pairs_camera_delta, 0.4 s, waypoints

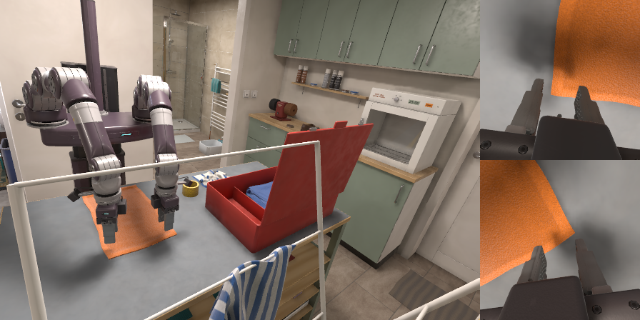R -394 226 744, -13 92 38, 30 40 -87, 39. L -259 217 845, -14 91 39, -62 -39 68, 42. Base. Camera 1462, 13 -92 -38

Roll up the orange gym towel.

R: position x=+19 y=+25 z=+13 rotation rx=+2.8 ry=-18.5 rz=-7.9 | L: position x=-6 y=+16 z=+0 rotation rx=-0.2 ry=+0.0 rz=-0.1 | base forward=+0 left=+0 turn_left=+0.0
